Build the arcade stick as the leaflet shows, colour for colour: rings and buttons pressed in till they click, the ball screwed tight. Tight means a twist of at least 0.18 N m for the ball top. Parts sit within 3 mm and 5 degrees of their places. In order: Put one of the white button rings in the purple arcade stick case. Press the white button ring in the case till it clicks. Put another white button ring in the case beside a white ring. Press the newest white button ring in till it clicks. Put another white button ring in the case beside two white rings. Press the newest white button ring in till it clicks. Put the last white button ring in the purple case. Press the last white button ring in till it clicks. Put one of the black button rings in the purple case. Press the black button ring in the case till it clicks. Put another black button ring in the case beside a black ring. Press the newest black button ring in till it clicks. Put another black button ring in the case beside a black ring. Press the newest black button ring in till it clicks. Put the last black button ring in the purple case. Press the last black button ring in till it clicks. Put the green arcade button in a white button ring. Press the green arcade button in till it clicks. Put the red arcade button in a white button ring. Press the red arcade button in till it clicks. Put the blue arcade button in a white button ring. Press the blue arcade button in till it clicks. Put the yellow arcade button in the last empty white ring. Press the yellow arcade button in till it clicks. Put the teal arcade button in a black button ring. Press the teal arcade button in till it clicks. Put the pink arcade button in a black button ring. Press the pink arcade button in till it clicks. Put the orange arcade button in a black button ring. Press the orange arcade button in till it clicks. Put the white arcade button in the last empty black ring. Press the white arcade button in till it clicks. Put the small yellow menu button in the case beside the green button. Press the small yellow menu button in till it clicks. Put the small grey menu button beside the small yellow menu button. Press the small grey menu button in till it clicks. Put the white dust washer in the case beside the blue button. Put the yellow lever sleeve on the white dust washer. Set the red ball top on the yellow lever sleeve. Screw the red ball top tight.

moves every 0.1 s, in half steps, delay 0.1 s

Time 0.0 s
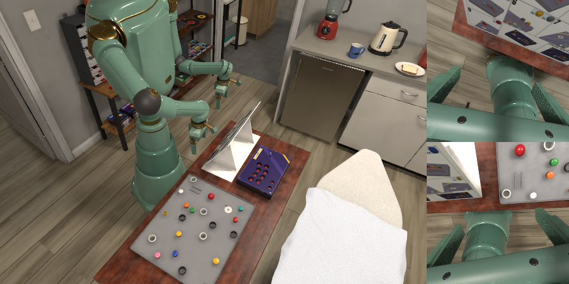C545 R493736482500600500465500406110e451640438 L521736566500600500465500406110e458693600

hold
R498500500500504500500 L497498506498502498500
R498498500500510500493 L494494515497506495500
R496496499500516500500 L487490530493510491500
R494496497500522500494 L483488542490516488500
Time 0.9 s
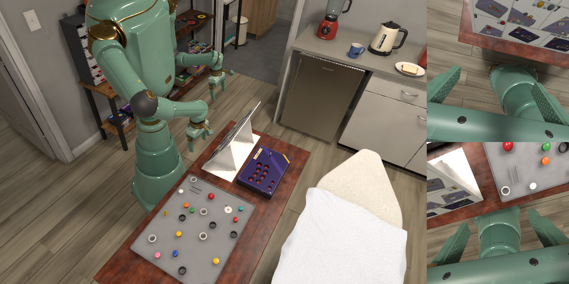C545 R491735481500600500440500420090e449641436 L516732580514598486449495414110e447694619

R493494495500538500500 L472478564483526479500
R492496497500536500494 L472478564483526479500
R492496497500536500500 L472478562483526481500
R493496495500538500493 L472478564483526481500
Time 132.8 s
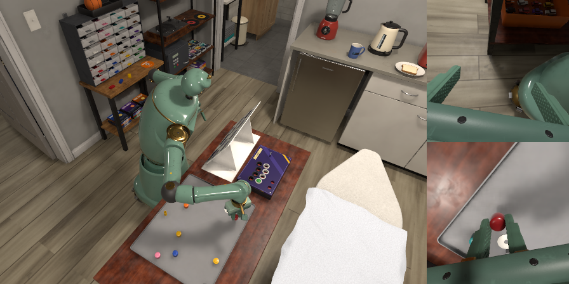C545 R539791418501600500410501457023e466743418 L486845643546577455430500428110e408753662

R500488500
hold
hold
R506488511
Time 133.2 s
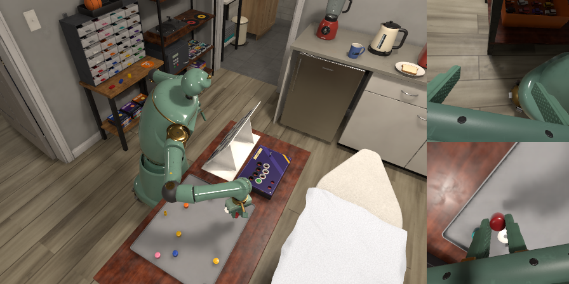C545 R539787418500600500410500457023e467743418 L486845643546577455430500428110e408753662

R514478525
R526472541
R536468556
R545470572
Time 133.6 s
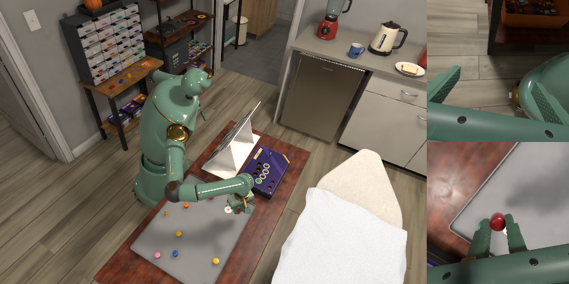C545 R542783423500600500410501457023e471743419 L486845643546577455430500428110e408753662

R554474583
R557478588500498500500
R557484590
R559490590e580490531
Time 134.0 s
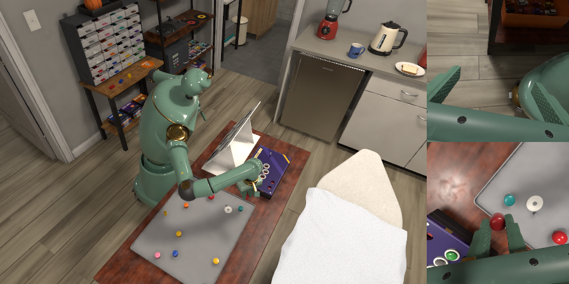C545 R553778440500600500410500456023e486744422 L486845643546577455430500428110e408753662

R559494590
R559498590500498498500
R557504590e576494546
R557508590e571494550
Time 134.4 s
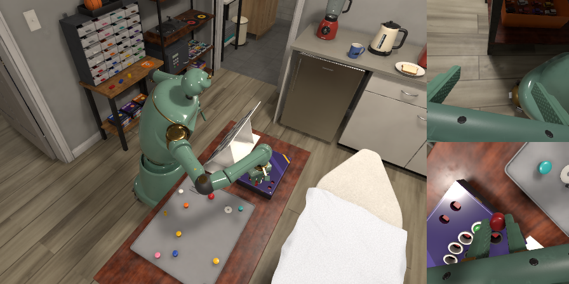C545 R566776460500600500410499456023e503742430 L486845643546577455430500428110e408753662

R557510590502498498500e568502555
R550514579
R542516565
R531516547
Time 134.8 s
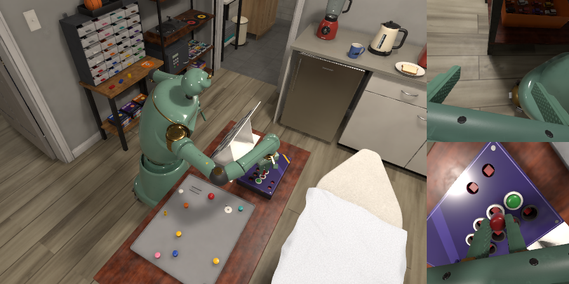C545 R578778479499600500411500454023e518742441 L486845643546577455430500428110e408753662

R520514529
R508506513
hold
hold
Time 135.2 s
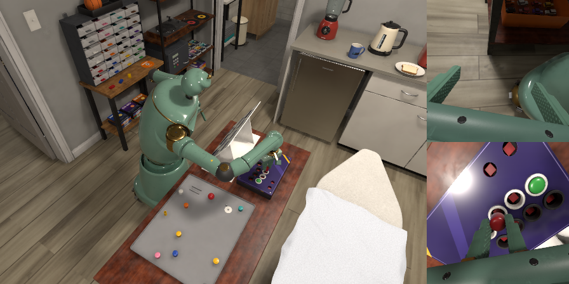C545 R582781486500600500411500454023e523743447 L486845643546577455430500428110e408753662

hold
R498508500
R498516500
R498516500
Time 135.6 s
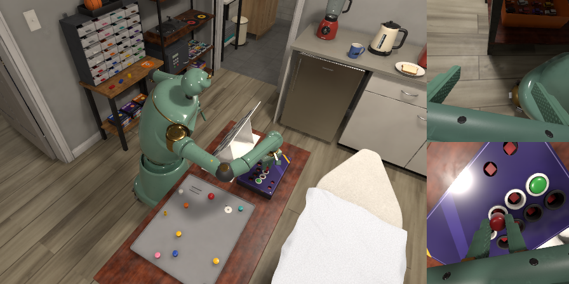C545 R582782486500600501411500454023e523744447 L486845643546577455430500428110e408753662

R498512500
R498510500
R498510500
R500510500
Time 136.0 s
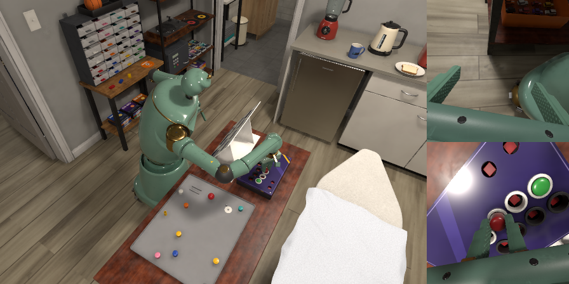C545 R582785486500600501411500455023e523746446 L486845643546577455430500428110e408753662

R500510500
R498508500
R498504500
hold
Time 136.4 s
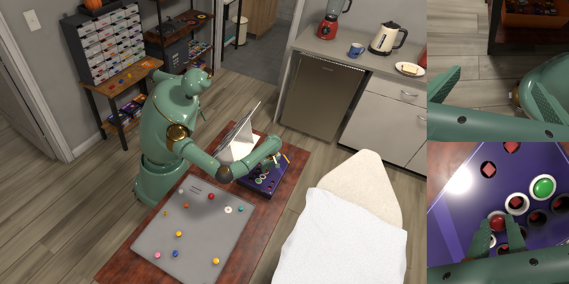C545 R582788486500600501411500454023e523747446 L486845643546577455430500428110e408753662

hold
R500498500500500500514
R500498500500500500506
hold
hold
